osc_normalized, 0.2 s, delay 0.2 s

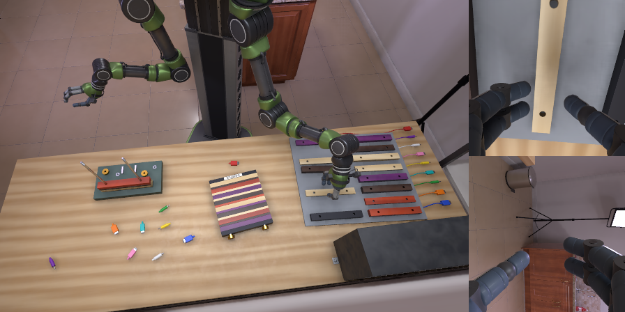R 359 -551 968, 62 -74 -26, 17 -20 97, 34, tips 0 -26 146, 12 25 146, -12 25 146. L 393 669 924, 0 0 -100, 93 37 0, 34, tips 0 26 146, 12 -24 146, -12 -25 146. Base. Camera 878 431 1923, -45 -15 -88, -32 95 0

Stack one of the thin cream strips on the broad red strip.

[0.000, 0.000, 0.000, 0.000, 0.000, 0.000, 0.46, 0.000, 0.000, 0.000, 0.000, 0.000, 0.000, 0.000, 0.000, 0.000, -0.003, -0.001, -0.065, 0.008, 0.011, -0.014, 0.47, 0.000, 0.000, 0.000, 0.000, 0.000, 0.000, 0.000, 0.000, 0.000, 0.000, 0.000, 0.000]
